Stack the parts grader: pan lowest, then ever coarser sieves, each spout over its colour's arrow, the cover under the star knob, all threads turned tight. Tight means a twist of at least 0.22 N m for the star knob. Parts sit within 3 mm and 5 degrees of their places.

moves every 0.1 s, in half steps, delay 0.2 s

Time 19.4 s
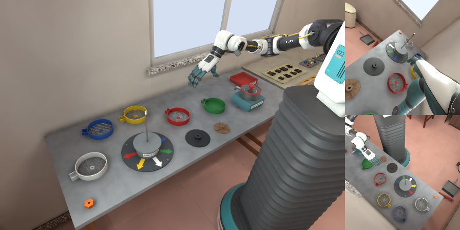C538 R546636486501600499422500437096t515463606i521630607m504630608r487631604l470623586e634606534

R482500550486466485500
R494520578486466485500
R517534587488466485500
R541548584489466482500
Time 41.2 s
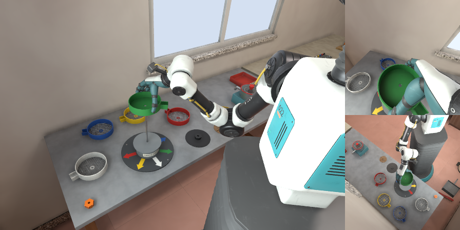C538 R475625426464591479450500586096t516478617i521619615m504616621r488613618l472609599e564638413

hold
hold
hold
hold
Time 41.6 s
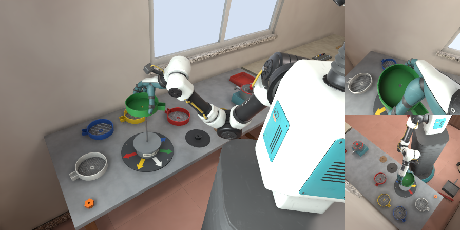C538 R474625425463591479450500587096t516478617i521619615m504616621r488613618l472609599e561638410

hold
hold
hold
hold
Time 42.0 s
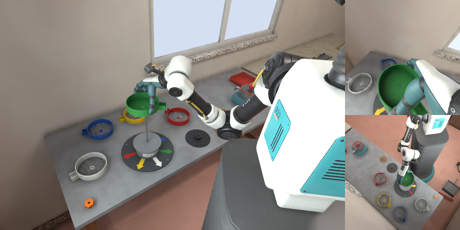C538 R474625424463591479450500587096t516478617i521619615m504616621r488613618l472609599e560639409

hold
R511508503
R519518507
R516516506
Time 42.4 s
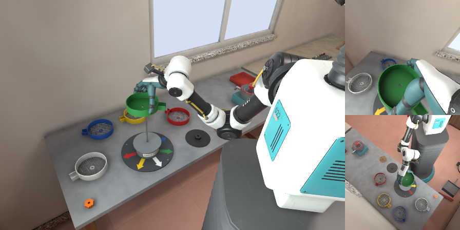C538 R474625425463591479450500587096t516478617i521619615m504616621r488613618l472609599e562639410

R506504500500498500500
hold
hold
hold
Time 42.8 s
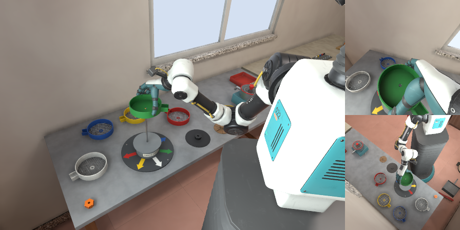C538 R477628426464591479450500586096t516478617i521619615m504616621r488613618l472609599e567637415

hold
hold
R500496500
hold
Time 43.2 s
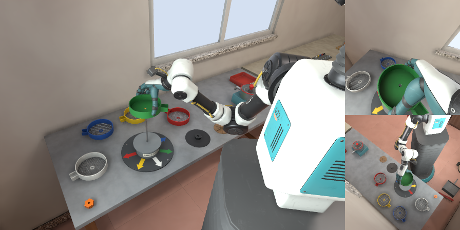C538 R476628426464591478450500586096t516478617i521619615m504616621r488613618l472609599e567637415

hold
hold
R500506494
R500514492
R500518494
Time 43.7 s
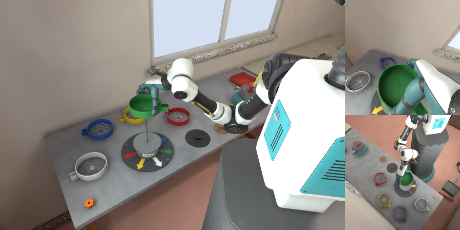C538 R476628426464591479450500586096t516478617i521619615m504616621r488613618l472609599e568637415

R499516496
R499510498
hold
hold
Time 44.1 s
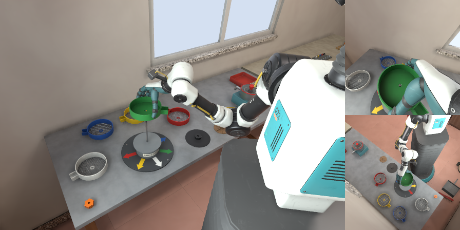C538 R476631426464591479450500586096t516478617i521619615m504616621r488613618l472609599e569638413

R499538496
R499578496
R501604496
R499602498
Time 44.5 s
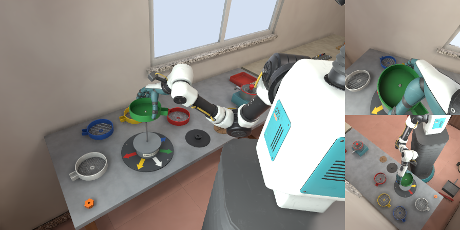C538 R476637426464591478450501586096t516478617i521619615m504616621r488613618l472609599e574640409

R499602498
R499602498
R499598498m501489503r502494502
R499592498
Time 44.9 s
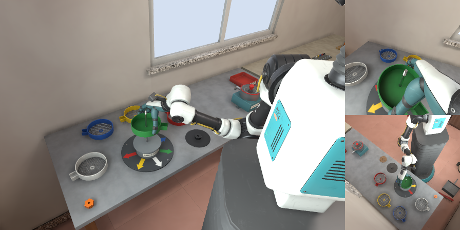C538 R476658426464591478449500586096t516478617i521619615m504616621r488613618l472609599e582643401

R499566498
R501540498
R499514498
hold
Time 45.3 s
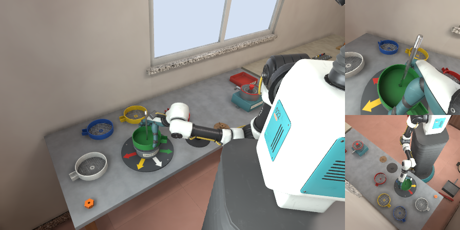C538 R476674426464591478450500586096t515478617i521619616m504616621r488613618l472609599e584644397

R499502498
hold
hold
Rt497505502i499498501m500494502r500497501
R499500498t499500500i499500500m500500501r499500500
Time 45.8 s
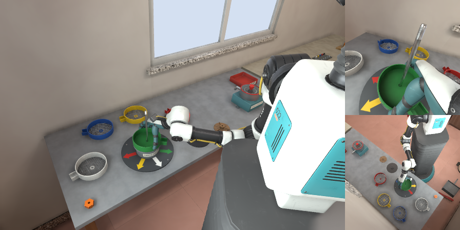C538 R476676426463591479450499586096t515477617i521619615m505617621r488613618l472609599e584644396

Rt501498498i500502498m500502498r500502499l500502498
Rt500496498i500504497m500504497r500504497l500504497
Rt502491494i500509492m500509491r501511491l499510491
R498496499t496487487i500509493m500511489r500514489l498513488
Rt498491489r500510492
Rt499496495m499505495r499507494l499507493
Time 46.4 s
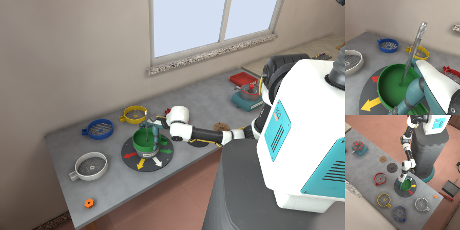C538 R476676426464591479450500586096t517470613i522626610m505624615r489621613l471616593e584644396

hold
R499478498
R499446498
R506428507500508500500
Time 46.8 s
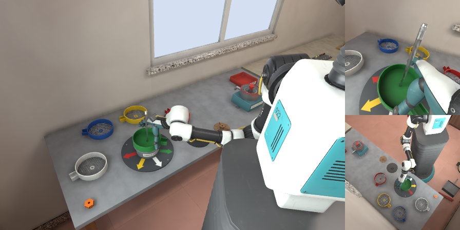C538 R476676426464591478450500586096t515464606i522630607m504630608r488630605l470624585e584644397

R513436519500520500500
R524460535500530500500
R529480548500534500500
R536492557502536499500
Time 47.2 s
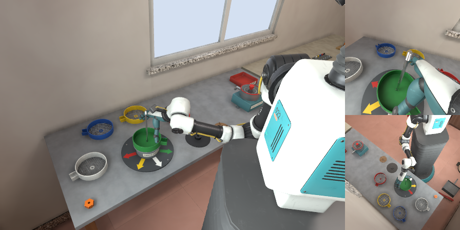C538 R478664429462590482458500591096t515463606i522630607m504631608r488631604l470624585e584643401

R536500559502538499500
R536504557500540500500
R536506557500540500500
R536506557500538500500
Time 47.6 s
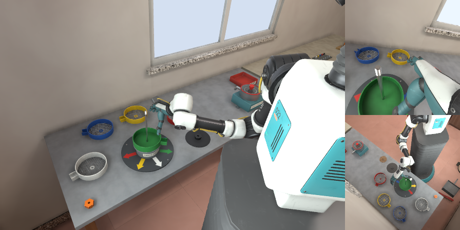C538 R484663439458591491478500598096t515463606i522630607m504631608r488631604l470624585e586641407

R534506557502538499500
R534508557501538498500
R534510557499538498500
R534508557500538500500
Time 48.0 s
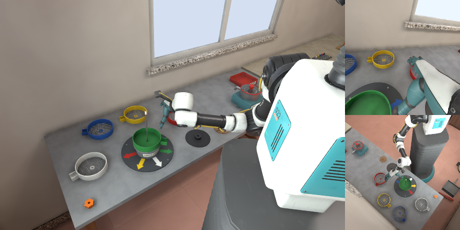C538 R492665453457590504509500600096t515463606i522630607m504631608r488631604l470624585e589636416

R536510557500538500500
R536512557502538499500
R534512557502538499500
R532512556500538500500
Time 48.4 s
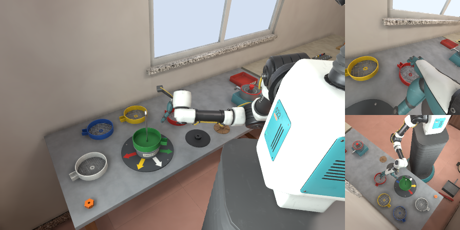C538 R499667465460591514535501594096t515463606i522630607m504631608r488631604l470624585e589632422

R532512556500538500500
R531516554499538498500
R532520556499538498500
R527528547500536500500
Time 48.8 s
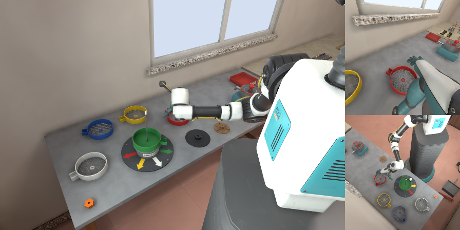C538 R506670478465590525558500581096t515463606i522630607m504631608r488631604l470624585e586630426

R522540536502532499500
R513536519502522499500
R506520507
R500502500500502500500
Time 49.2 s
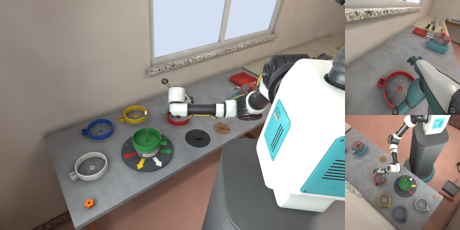C538 R511676486471591531574500567096t515463606i522630607m504631608r488631604l470624585e581630427

hold
hold
R498526494
R498554492500502500500
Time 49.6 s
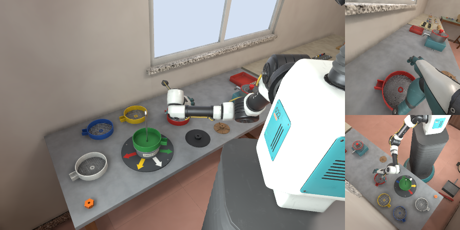C538 R512679488473591533577500563096t515463606i522630607m504631608r488631604l470624585e579631425

R500562492
R499544496
R499522498
hold
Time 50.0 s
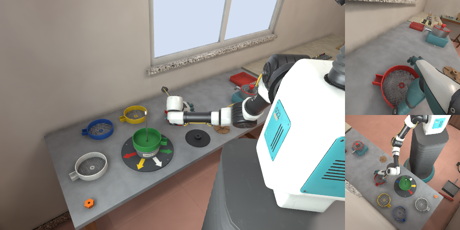C538 R512690487473591533578500563096t515463606i522630607m504631608r488631604l470624585e576635420

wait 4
R500496500
hold
hold
hold
Rt500505505i499495505m500495505r500495504l502495506
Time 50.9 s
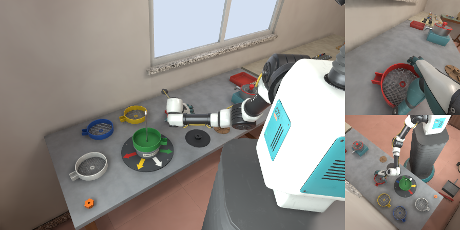C538 R512691487473591533578500563096t515463606i522630607m504631608r488631604l470624585e576635420

hold
Ri500495504m500494504r500495504l502495505
Rt500503503i500493505m500494505r500496504l501495505
Rm500494504r500496504l500495504
Rt500503502i500495504m500495504r500496504
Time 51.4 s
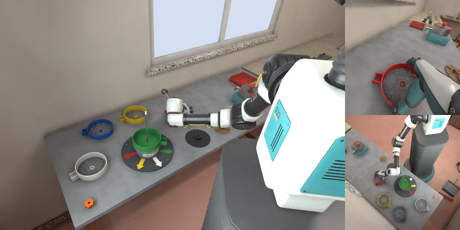C538 R512691487473591533578500563096t515469611i521624612m504624614r488625609l472618592e576635420

Rt500503502i500501499m500494504r500494504l500496504
Rt500504502m500495504r500494504l500496504
Rm500499500r500494504
Rt500501500i500497502m500499500r500495503l500499501
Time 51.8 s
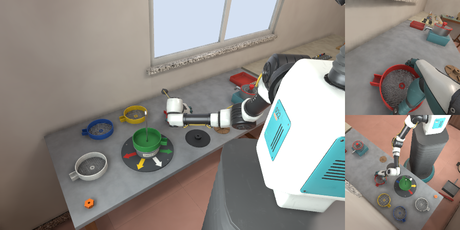C538 R512691487473591533578500563096t515472614i521621614m504619618r488620614l471613596e576635420

Rt500506503i500494504m500497500
Rt499510505i500491505m500494502
Rt499511505i500493503r500497501
Rt499513505i499491504m500491503l500498501
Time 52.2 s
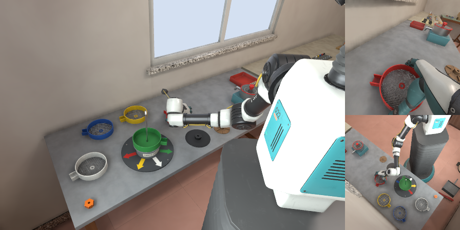C538 R512691487473591533578500563096t516475615i521619616m504618618r488616617l471611598e576635420

Rr500497501l500497502
Rm500490503
Rt498510504i499490505m501490503r500496501
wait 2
R499466498
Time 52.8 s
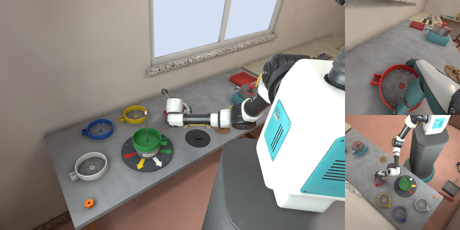C538 R512691487474591533578500563096t517477617i521619616m504618619r488615617l471608600e576635420

R499432496500498500500t497509503r501497501
R493408488500488500500
R485406473500476500500
R475410459500468500500
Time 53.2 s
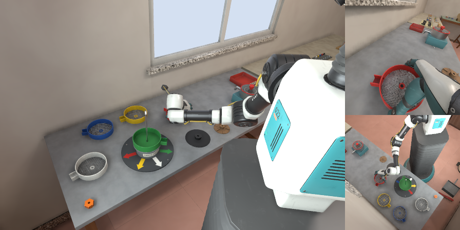C538 R511680486473591532576500565096t516477617i521618617m503618619r488615616l471608600e580632424

R469416453500464500500
R464424452500464500500
R460426453500462500500t497508503i499491504r501496502
R458428453500462500500
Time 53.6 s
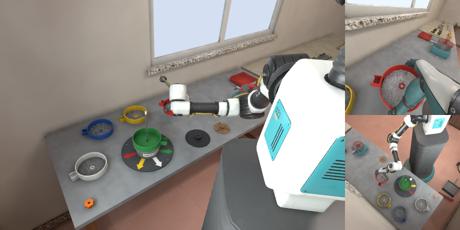C538 R506666479467591526561500579096t516477617i521618617m503618619r488615616l471608600e585629428

R458430453500462500500
R459434455500464500500t497508502r500495502
R457436456500464500500
R455436456500464500500
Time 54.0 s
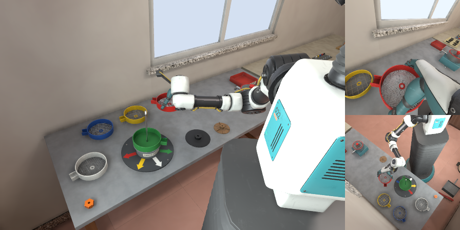C538 R498652469461591516539500592096t515477617i521618617m504618619r488615617l471608600e586625432

R455438454500462500500t497507502m501490503r501494502
R457442456500462500500
R457442454500462500500
R457444454500464500500
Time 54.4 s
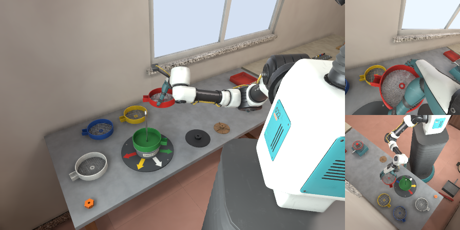C538 R489639459458591505511500599096t516478617i521619617m503618620r488615617l471608600e582623435

R457444454500464500500
R461448457500466500500
R467452461500468500500t497506502r501493503
R479470477500480500500
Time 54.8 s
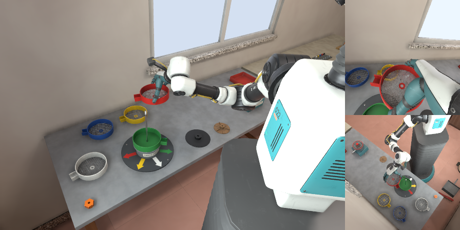C538 R481628450459591494486500599096t516478617i521619617m503618620r488615617l471608600e575623435

hold
R497496497i499491503r501492503
hold
R499496496501500502500
